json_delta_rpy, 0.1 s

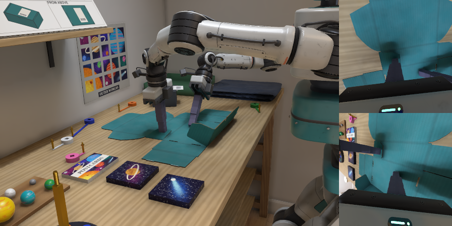R 483 -49 816, 2 58 -81, 1 -81 -58, 0. L 554 53 822, 0 -14 -99, -2 -99 14, 0. Base. Camera 65 983 1216, 42 -85 -31, -90 -43 -4

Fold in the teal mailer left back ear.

{"left": {"position": {"x": -6.2, "y": 4.1, "z": 9.5}, "rotation": {"roll": -3.5, "pitch": 0.1, "yaw": 0.1}}}
